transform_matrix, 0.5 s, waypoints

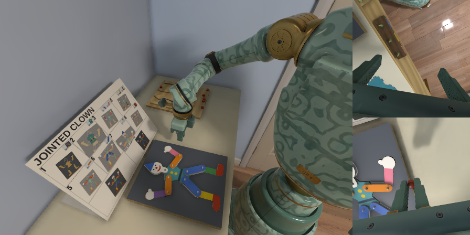R 335 -361 71, 0 -1 -100, -79 -62 1, 13. L 412 119 178, 0 0 -100, 0 100 0, 110. Base. Camera 596 7 603, -39 -61 -69, -85 53 1
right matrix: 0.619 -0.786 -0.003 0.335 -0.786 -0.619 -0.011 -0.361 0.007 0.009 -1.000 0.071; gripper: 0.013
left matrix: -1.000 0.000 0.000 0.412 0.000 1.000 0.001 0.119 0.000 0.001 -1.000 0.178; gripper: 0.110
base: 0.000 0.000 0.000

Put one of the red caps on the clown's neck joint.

right matrix: 0.620 -0.784 0.005 0.430 -0.784 -0.620 -0.004 -0.300 0.006 -0.001 -1.000 0.068; gripper: 0.000
left matrix: -1.000 0.000 0.000 0.412 0.000 1.000 0.000 0.119 0.000 0.000 -1.000 0.178
